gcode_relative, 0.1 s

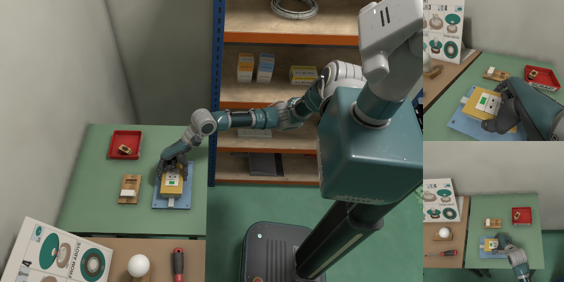R 512 -53 53, -7 54 -84, 99 10 -1, 44, tips 15 7 125, 15 87 125, 7 45 63, -10 43 56, -22 41 51. Camera 332 455 992, 6 -58 -81, -99 -13 2

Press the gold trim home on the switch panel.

G91 G1 X0.0 Y0.1 Z-0.4 A0.0 B0.0 C0.0 S30.8
M100 (thumb) -1.5 -17.6 3.0
M100 (index) -1.2 17.0 2.5
